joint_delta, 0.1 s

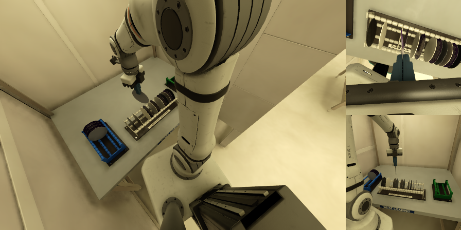R joints -11 2 118 1 60 -30, 442 76 253, -1 1 -100, 66 -75 -1, 0. Torso joints 484. Camera -15 118 682, 48 -25 -84, -46 -89 0

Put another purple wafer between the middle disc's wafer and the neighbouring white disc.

R584510507496481558500
